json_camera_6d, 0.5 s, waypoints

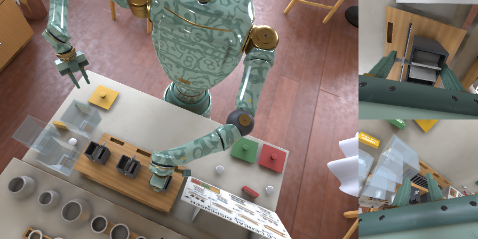R -399 -151 1026, 17 71 69, 83 -48 29, 32. L -67 226 969, -8 44 90, -37 82 -43, 86. Base. Camera 1153, 7 -42 -90
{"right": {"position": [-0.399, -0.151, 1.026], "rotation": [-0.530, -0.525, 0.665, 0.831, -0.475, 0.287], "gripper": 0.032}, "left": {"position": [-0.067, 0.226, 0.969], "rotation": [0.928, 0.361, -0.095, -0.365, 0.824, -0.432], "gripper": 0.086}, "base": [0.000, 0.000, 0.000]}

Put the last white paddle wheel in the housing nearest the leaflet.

{"right": {"position": [-0.399, -0.150, 1.026], "rotation": [-0.531, -0.525, 0.665, 0.831, -0.475, 0.288], "gripper": 0.032}, "left": {"position": [-0.070, 0.239, 0.995], "rotation": [0.928, 0.362, -0.093, -0.365, 0.823, -0.435], "gripper": 0.076}, "base": [0.000, 0.000, 0.000]}
